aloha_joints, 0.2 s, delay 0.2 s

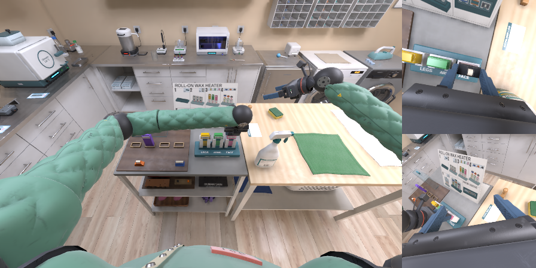R joints 36 63 -31 114 -97 54 -8, 782 -334 1263, 54 59 -60, 71 -71 -6, 110. L joints 65 14 -86 103 -137 92 87, 703 -163 1063, 39 0 -92, 1 -100 0, 49. Torso joints 914. Base. Camera 144 -5 1672, 67 1 -74, 2 -100 0
[1.141, 0.248, -1.494, 1.805, -2.387, 1.608, 1.519, 0.45, 0.625, 1.092, -0.533, 1.994, -1.694, 0.941, -0.147, 1.00, 0.914, 0.000, 0.000, 0.000]

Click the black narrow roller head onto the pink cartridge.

[1.138, 0.248, -1.496, 1.803, -2.391, 1.604, 1.519, 0.35, 0.625, 1.091, -0.534, 1.993, -1.694, 0.941, -0.148, 1.00, 0.915, 0.000, 0.000, 0.000]
